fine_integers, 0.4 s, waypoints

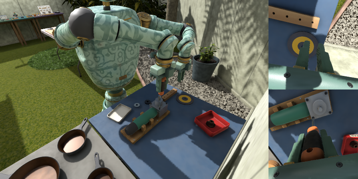R 471 16 208, 0 -1 -100, -2 100 -1, 30. L 390 274 114, 1 0 -100, -11 99 0, 16. Base. Camera 830 -385 585, -67 46 -58, 60 80 -5
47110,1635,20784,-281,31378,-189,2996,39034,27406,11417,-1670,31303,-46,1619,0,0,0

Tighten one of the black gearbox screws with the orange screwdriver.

47110,1635,21384,4768,30960,-233,0,39086,27423,11447,-1600,31401,-23,1619,-2,-1,4
